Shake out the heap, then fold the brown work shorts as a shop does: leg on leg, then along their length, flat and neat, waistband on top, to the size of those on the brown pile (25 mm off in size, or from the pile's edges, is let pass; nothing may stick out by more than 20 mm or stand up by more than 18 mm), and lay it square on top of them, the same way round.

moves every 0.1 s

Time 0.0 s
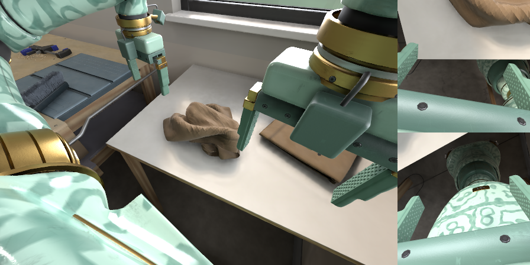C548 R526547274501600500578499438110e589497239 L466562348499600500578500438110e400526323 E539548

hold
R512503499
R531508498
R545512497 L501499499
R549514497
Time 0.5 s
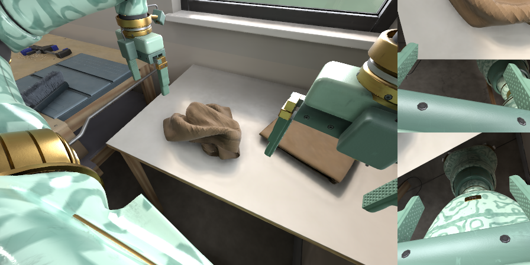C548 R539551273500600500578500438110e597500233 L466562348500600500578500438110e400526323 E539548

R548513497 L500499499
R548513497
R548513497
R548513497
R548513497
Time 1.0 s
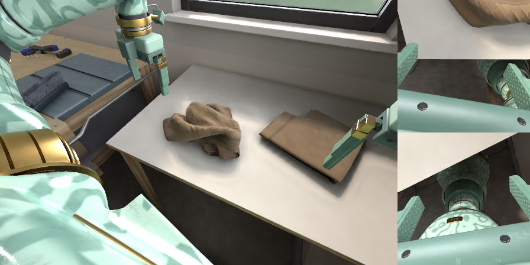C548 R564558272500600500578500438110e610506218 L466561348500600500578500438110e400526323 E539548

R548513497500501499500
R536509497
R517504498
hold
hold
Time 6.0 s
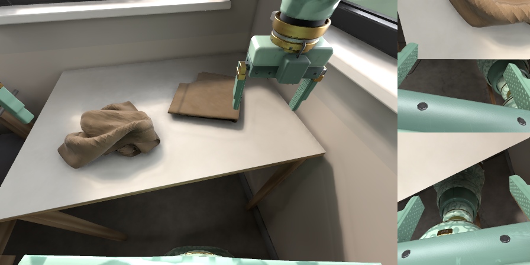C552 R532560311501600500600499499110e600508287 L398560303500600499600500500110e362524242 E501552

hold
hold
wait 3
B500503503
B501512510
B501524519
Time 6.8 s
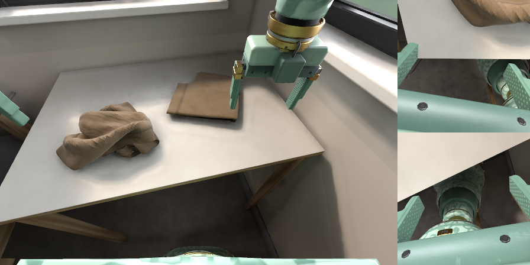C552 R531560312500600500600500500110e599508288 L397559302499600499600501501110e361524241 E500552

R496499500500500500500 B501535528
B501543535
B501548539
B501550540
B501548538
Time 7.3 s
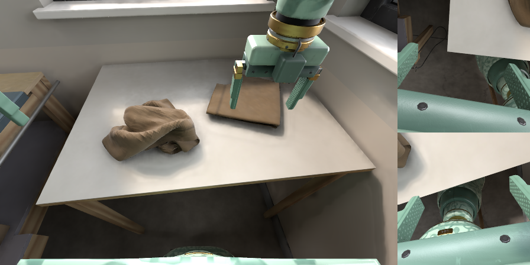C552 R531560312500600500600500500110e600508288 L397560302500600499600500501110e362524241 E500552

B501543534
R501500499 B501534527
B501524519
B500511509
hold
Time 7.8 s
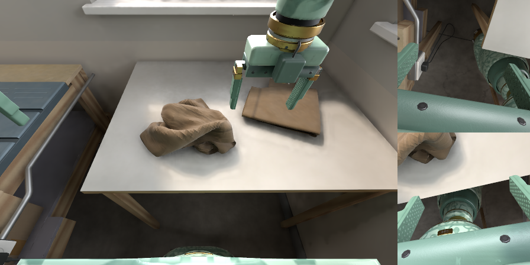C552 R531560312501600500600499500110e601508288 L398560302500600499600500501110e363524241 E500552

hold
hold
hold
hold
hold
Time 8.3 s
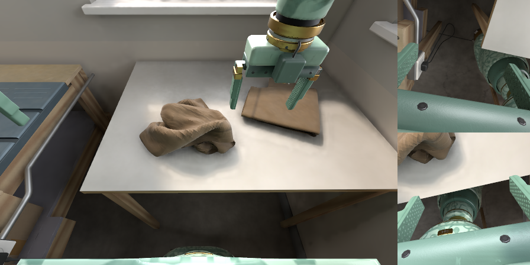C552 R531560312500600500600500500110e600508288 L398560302500600499600500501110e362524241 E500552

hold
R500498499 L500498499
R500494499e500495499 L499494499e500497500
R500487499e499488497 L499487499e500492500
R500481499e499481495 L500481498e500485500
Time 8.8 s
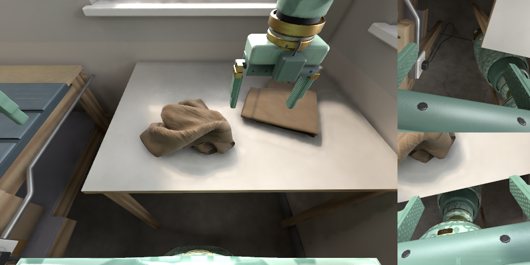C552 R531559312500600500600500500110e600508288 L397559302500600499600500501110e362525241 E500552

R500476498e498477494 L500476498e501481500
R500475499e498477494 L500475499e501480500
R500480499e499481496 L500479499e501483500
R500481500e499481496 L500480500e500482499
R500482500501500500500e499480496 L500481500501500501500e500481498
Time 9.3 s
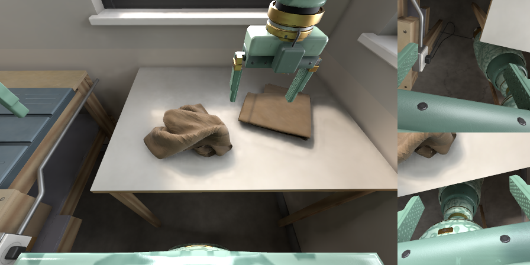C552 R531557315500600500600500500110e599506289 L398558306500600499600500501110e362525245 E500552

R500479500e499478496 L500479499e501479499
R500477499e499477496 L500478499e501478499
R501476499e498477496 L499476500e501477500
R501478500e498478496 L499477500e501478500
R500481500e498480497 L500481500e501481500
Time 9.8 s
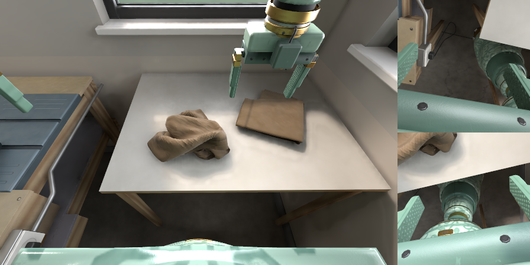C552 R531557319500600501600500500110e598506290 L397558309500600500600500501110e363525248 E500552

R500483500e498481498 L500483500e501482500
R500481500e499480498 L500480500500499500500e501481500
R500478500e498478497 L500478500e501479501
R500480500499500500500e498479498 L500480500e501481501
R501486500e499482499 L500485500e500484500
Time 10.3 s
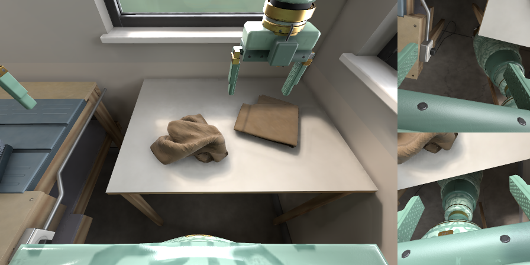C552 R531558321500600500600500500110e597506291 L397558312500600500600500501110e363526250 E500552

R500493500e500489500 L500492500e500490500
R500498500
hold
hold
hold
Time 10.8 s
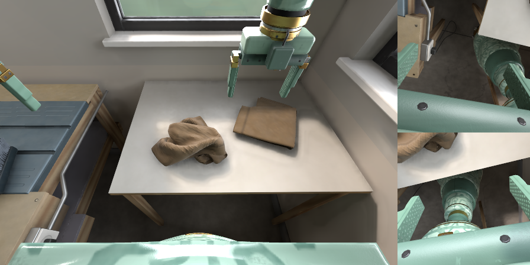C552 R531560322500600500600500500110e597507291 L397560312500600500600500501110e363527251 E500552

R501502499500500500496
R503518499
R505536499500500500493
R506547499
R507548499501500500496
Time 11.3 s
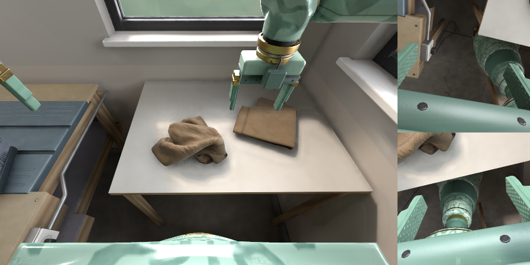C552 R533573322500600500600500500101e599514293 L397560312500600500600500501110e363527251 E500552

R506547499
R506546498500500500495
R506546499
R507547499500500500496
R507547499
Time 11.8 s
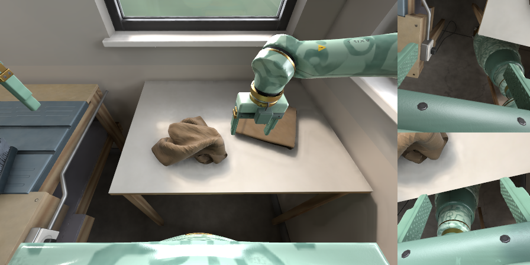C552 R536598322500600500600500500088e602527295 L397560312500600500600500501110e363527251 E500552

R507546498501500500496
R507546498
R506546499500500500496
R506547499
R506544499
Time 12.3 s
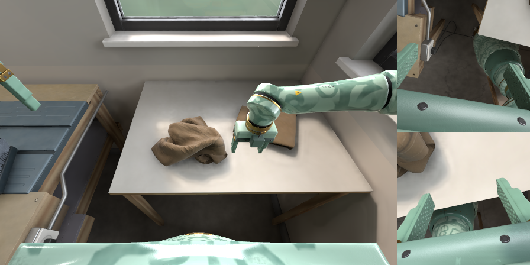C552 R539623321500600499600500499080e602541296 L397560312500600500600500501110e363527251 E500552

R504527499
hold
hold
hold
hold
R500500500
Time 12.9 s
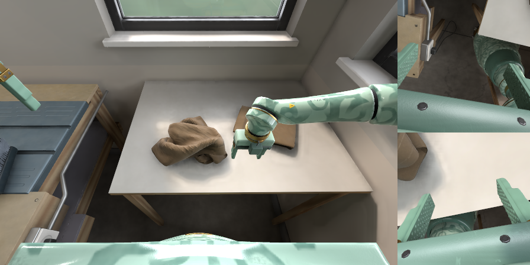C552 R540630321500600500600500500080e601544296 L397560312500600500600500501110e363527251 E500552

R496500502500504500496
R490500507500511500500
R484500511500516500495
R483501513501518500500
R483501513501519500497
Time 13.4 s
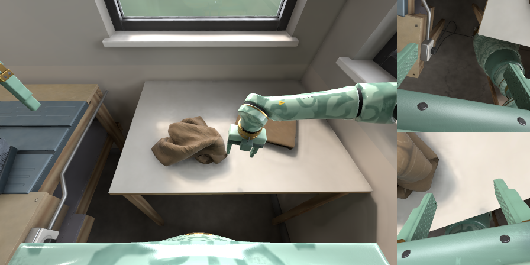C552 R534630325500600500598500480074e596547299 L398560312500600500600500501110e363527251 E500552

R483500512500519500500
R483500512500518500497
R483501512501518500500
R483501512501518500496
R483500512500518500500
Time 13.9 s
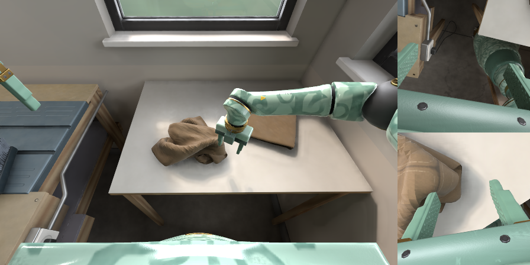C552 R525631332501600500585500448064e587550302 L398560312500600500600500501110e363527251 E500552

R483500513500518501497
R483501512501519500500
R483501512501518500497
R483500512501518500500
R483500512500518500497
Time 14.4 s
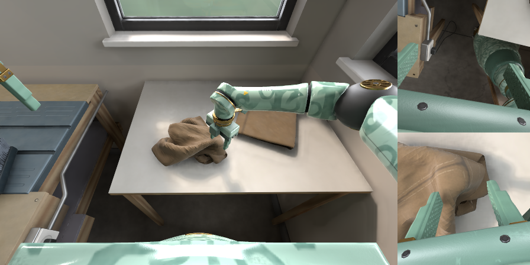C552 R516631338500600500564500423058e577553305 L397560312500600500600500501110e363527251 E500552

R483500512500518500500
R487507510501515500500
R494519505
R499527501
R501530499
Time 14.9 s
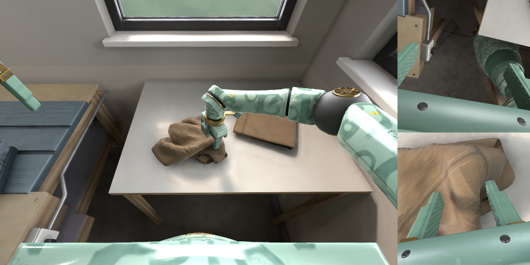C552 R511638342501600500547500412055e569559305 L398560312500600500600500501110e363527251 E500552

R500524499
hold
hold
hold
R501500500
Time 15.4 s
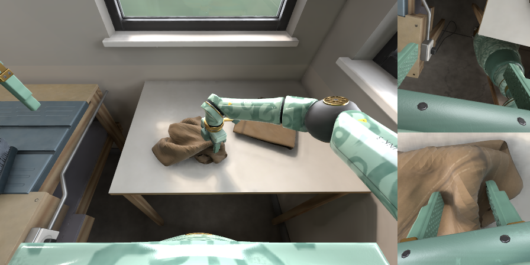C552 R511644342500600501547500412055e567562304 L397560312500600500600500501110e363527251 E500552

hold
hold
hold
hold
hold
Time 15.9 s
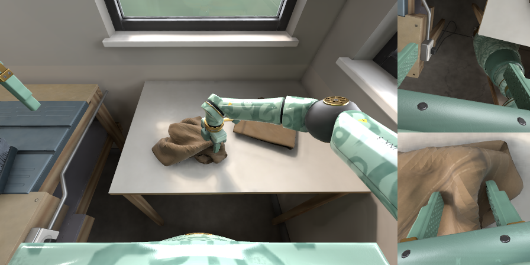C552 R511644342500600501547500412055e567562304 L397560312500600500600500501110e363527251 E500552

hold
hold
hold
R500501499500500500490
R500502499500500500490
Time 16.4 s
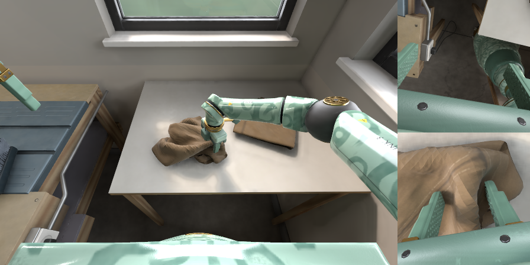C552 R511644342500600501547500412045e567562304 L397560312500600500600500501110e363527251 E500552

R500502499500500500490
R500502500500500500490
R500502499500500500490
R501502499500500500490
R501502499500500500490
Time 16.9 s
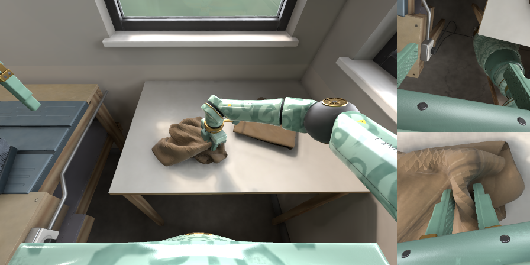C552 R511645342500600501547500412025e567563304 L398560312500600500600500501110e363527251 E500552

R501502500500500500490
R500501499499500500491
R500501499499500500492
R500501499500500500500
hold
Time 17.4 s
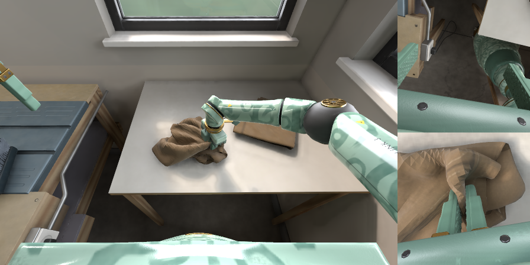C552 R511646342500600500547500412008e567563304 L397560312500600500600500501110e363527251 E500552

R500500500
hold
hold
hold
hold
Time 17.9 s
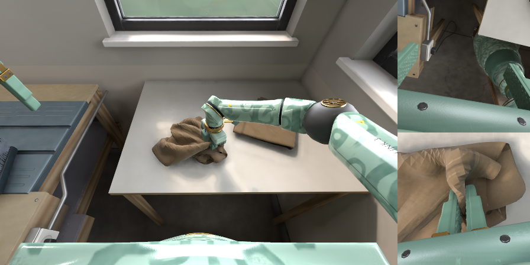C552 R511646342500600500547500412008e567563304 L397560312500600500600500501110e363527251 E500552

hold
R498486500
R495472501
R493465502
R493466501e501484504
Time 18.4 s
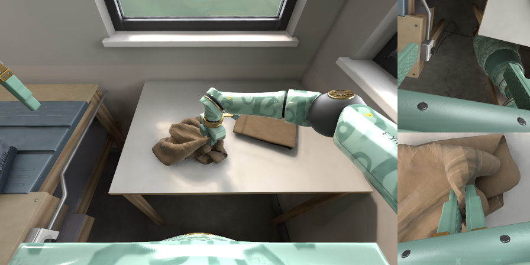C552 R509637342500600500547500412007e567558306 L397560312500600500600500501110e363527251 E500552

R493465501
R493465502500500500495
R493465502
R493465501
R493465501
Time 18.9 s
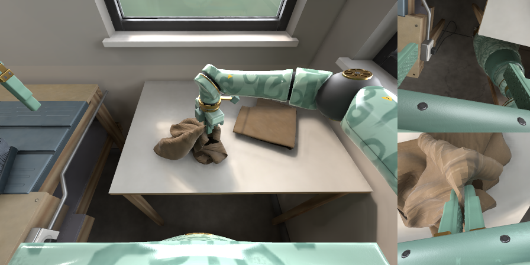C552 R506619343501600501547500412005e567548307 L397560312500600500600500501110e363527251 E500552

R493464501
R494460502
R494455502
R494452502
R494451502
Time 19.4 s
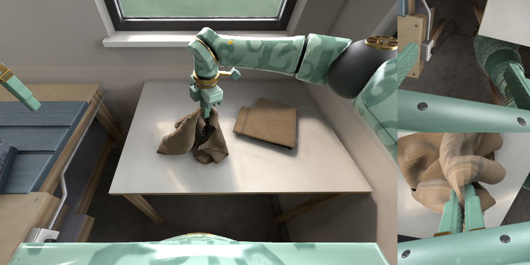C552 R502597344501600501547500412005e565535308 L397560312500600500600500501110e363527251 E500552

R494451502499501501500
R494451502
R494452502
R494452502e490475495
R494451502
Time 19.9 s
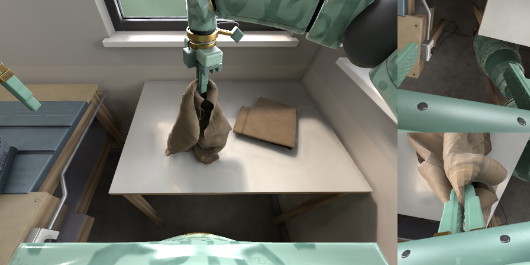C552 R499572346500600500547500412005e561520307 L397560312500600500600500501110e363527251 E500552

R494451501
R494451502
R494451502
R494451501
R495451501
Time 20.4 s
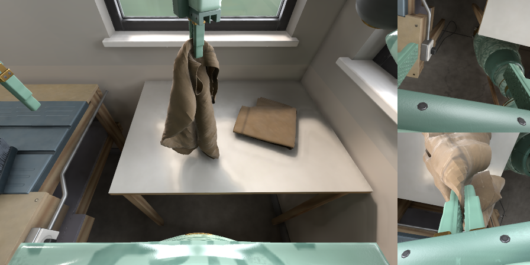C552 R496547347500600500547500412005e552506302 L398560312500600500600500501110e363527251 E500552

R495451502
R495455502
R496471500
hold
hold
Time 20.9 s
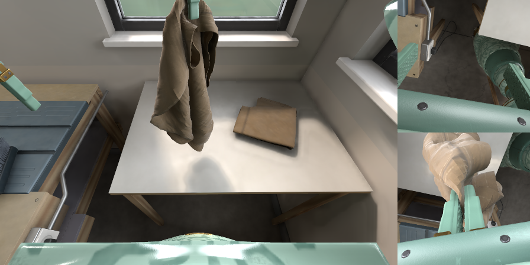C552 R494530347500600500547500412005e539498295 L398560312500600500600500501110e363527251 E500552

R502500501
hold
hold
hold
hold
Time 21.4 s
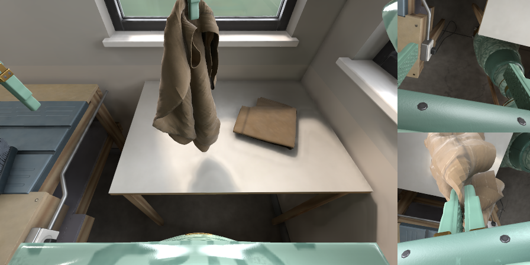C552 R494530347500600500547500412005e539499295 L398560312500600500600500501110e363527251 E500552

R501499499
hold
hold
hold
hold
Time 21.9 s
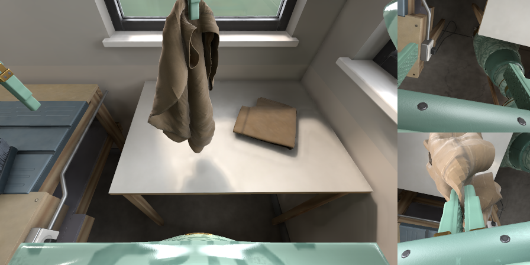C552 R494530347500600500547500412005e539499295 L397560312500600500600500501110e363527251 E500552

hold
hold
hold
hold
hold
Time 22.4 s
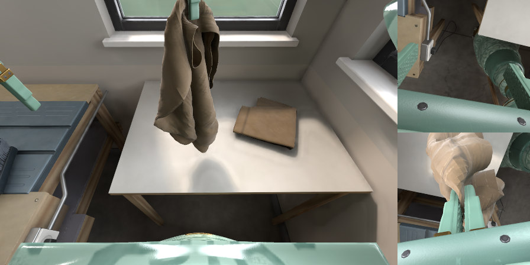C552 R494530347500600500547500412005e539499295 L397560312500600500600500501110e363527251 E500552

hold
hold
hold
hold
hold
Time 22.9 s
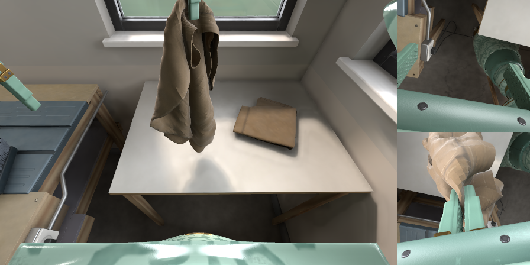C552 R494530347500600500547500412005e539499295 L397560312500600500600500501110e363527251 E500552

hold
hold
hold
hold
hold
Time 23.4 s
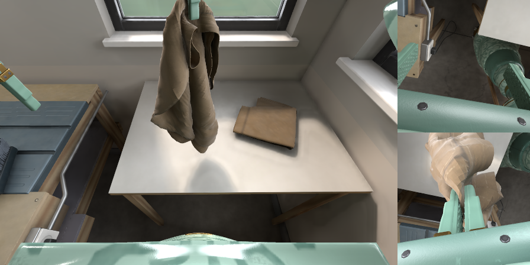C552 R494530347500600500547500412005e539499295 L397560312500600500600500501110e363527251 E500552

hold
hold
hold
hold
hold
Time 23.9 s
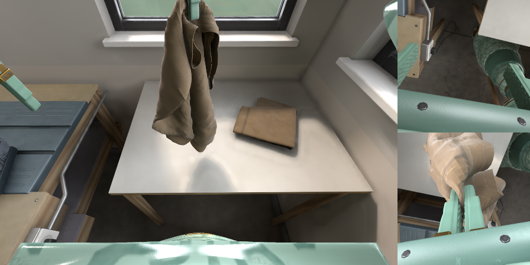C552 R494530347500600500547500412005e539499295 L397560312500600500600500501110e363527251 E500552

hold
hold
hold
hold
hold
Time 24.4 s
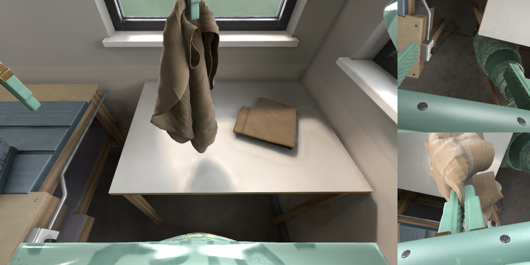C552 R494530347500600500547500412005e539499295 L397560312500600500600500501110e363527251 E500552

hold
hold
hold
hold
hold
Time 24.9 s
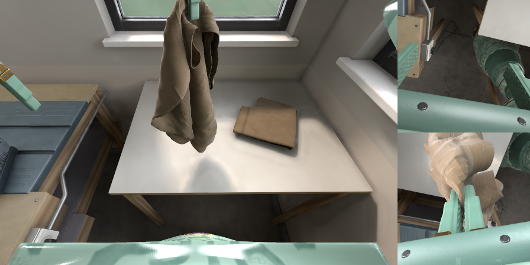C552 R494530347500600500547500412005e539499295 L397560312500600500600500501110e363527251 E500552

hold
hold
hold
R501525499
R500543499
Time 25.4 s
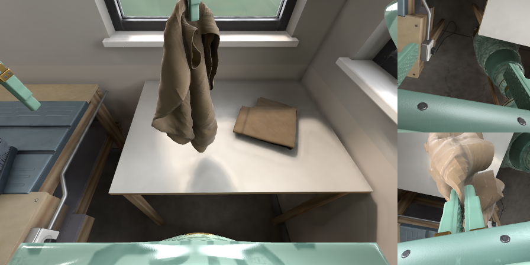C552 R494534347501600500547500412005e542500297 L398560312500600500600500501110e363527251 E500552

R501512499
R501472500
R499488498
R498525496
R501509500
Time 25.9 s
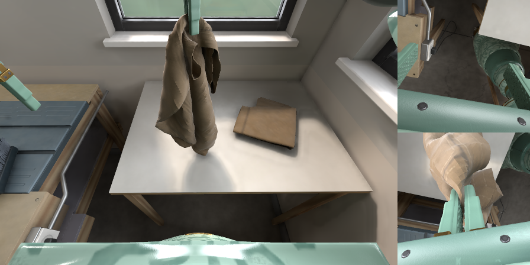C552 R494539347501600500547500412005e546502299 L398560312500600500600500501110e364527252 E500552

R503472502
R500489499
R498525496e516515511
R500508499
R502468502
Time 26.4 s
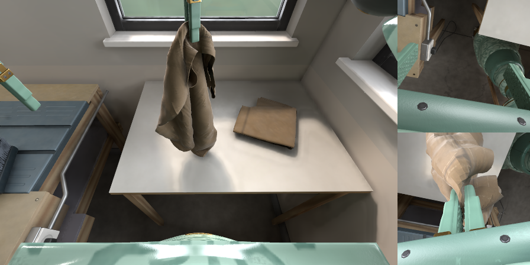C552 R494539347501600500547499412005e545502299 L397560312500600500600500501110e363527251 E500552

R500462499
R498483496
hold
hold
hold
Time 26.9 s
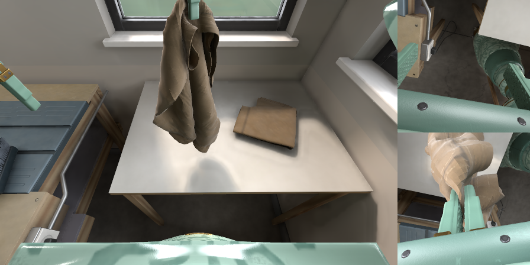C552 R494530347500600500547500412005e539499296 L397560312500600500600500501110e363527251 E500552

hold
R500498498
hold
hold
hold
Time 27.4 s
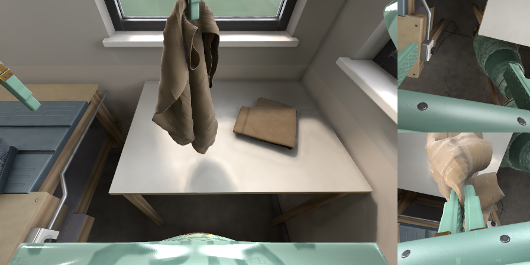C552 R494530347500600500547500412005e539499296 L398560312500600500600500501110e363527251 E500552

hold
E500498
E500484
E500457
E500431
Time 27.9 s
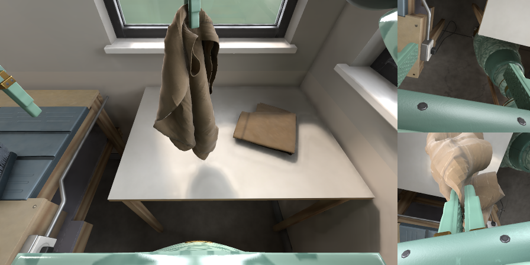C549 R494531346500600500547500412005e539500295 L398561312500600500600500501110e363528250 E500549

E500418
E500429
E500455
hold
hold
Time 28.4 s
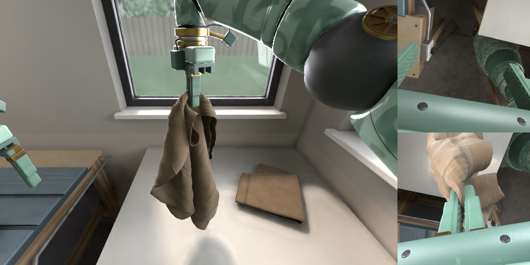C530 R494539344500600500547500412005e539507292 L398569309500600500600500501110e363536247 E500531

hold
hold
hold
hold
hold
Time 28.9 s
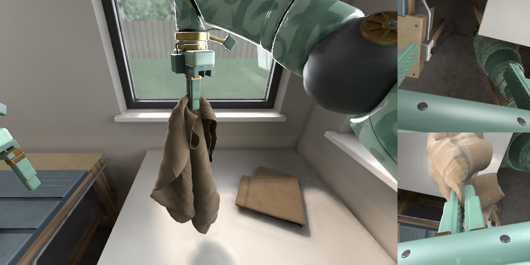C530 R494539344500600500547500412005e539508292 L398569309500600500600500501110e363536247 E500530

hold
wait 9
R500499499500503500500 L509500502505503497497
R501499500500507500500 L519501505511506494494
R501499500500509500500 L523501506514508493500
R501498500500509501500 L523500507514508493500
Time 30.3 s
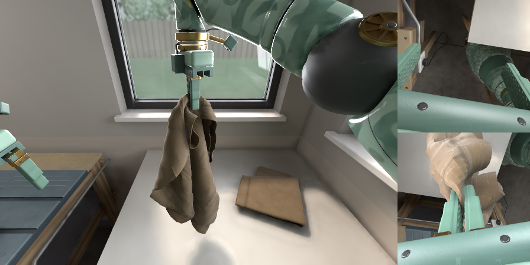C530 R494539344500600500540499408005e539508292 L404570311507599512600494494104e362538245 E500530

R501498500500508501500 L524500507514508493500
R502499500500508500500 L524500507515508492495
R502499500501509500500 L524499506515507492500
R501499500501509500500 L523499505514507492497
R501498500500509500500 L524499505514508492500
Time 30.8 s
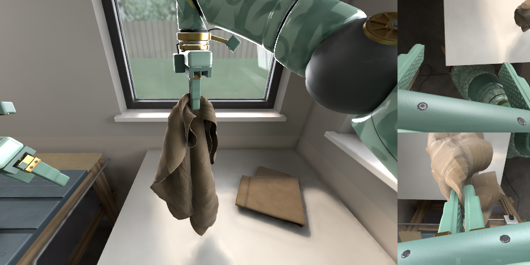C530 R495539344500600500525500403005e540508292 L416570314523591535596485477096e361541239 E500530

R501499500500509500500 L524499506514508492497
R500499500500508500500 L524499506514508492500
R501499501500508500500 L524499506514507493497
R501499500500509500500 L524499505515507492500
R502499500500509500500 L524498505515508492497
